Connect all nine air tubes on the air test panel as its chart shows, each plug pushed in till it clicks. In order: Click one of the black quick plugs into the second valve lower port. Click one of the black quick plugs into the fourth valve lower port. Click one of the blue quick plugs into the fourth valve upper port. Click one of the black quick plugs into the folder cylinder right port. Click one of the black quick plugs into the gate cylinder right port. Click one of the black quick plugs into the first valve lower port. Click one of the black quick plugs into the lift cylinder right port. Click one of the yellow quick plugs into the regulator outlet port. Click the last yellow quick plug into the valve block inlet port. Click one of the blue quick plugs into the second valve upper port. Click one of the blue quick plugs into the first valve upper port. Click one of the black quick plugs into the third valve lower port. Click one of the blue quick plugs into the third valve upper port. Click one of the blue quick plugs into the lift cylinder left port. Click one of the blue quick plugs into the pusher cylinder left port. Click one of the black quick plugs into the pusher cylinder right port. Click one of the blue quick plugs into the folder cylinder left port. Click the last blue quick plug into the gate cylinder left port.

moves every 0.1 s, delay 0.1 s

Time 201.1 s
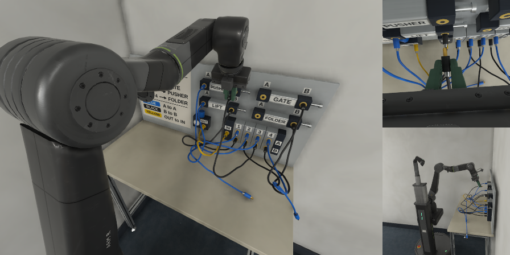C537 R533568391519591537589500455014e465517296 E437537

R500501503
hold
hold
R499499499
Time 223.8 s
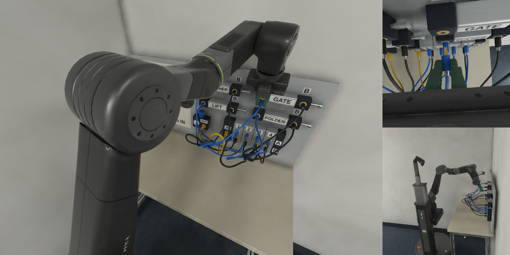C537 R559569383520590538589500454014e477521299 E437537

hold
R502500506500499500500
R504499512
R504500513
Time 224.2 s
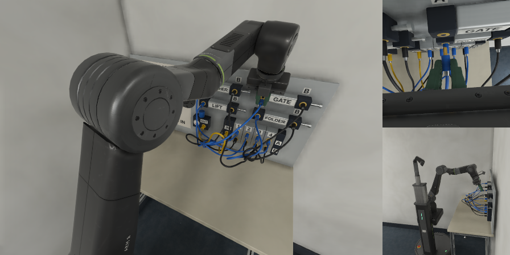C537 R560569384520590538589500455014e478522300 E437537

R503499510501500500500
R503499507
R502498506
hold
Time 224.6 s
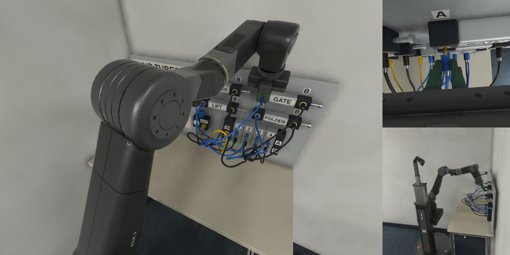C537 R561569388520590539589500455014e480525304 E437537

hold
R499499501
hold
R500499502
R503499509
R506499515501499499500
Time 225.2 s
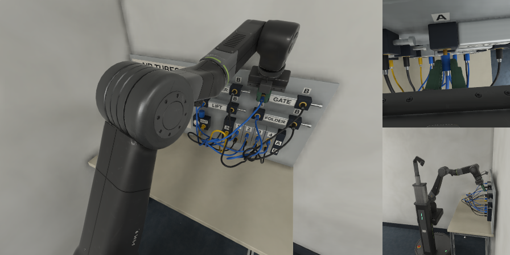C537 R562569389519590539589500455014e481526305 E437537

R505500512501499499500
R503500508
hold
hold
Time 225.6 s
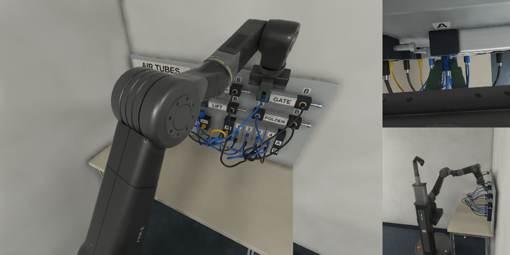C537 R563569392518591537589500455014e484529309 E437537

R500500502
R498500498
R497499498
R497499498
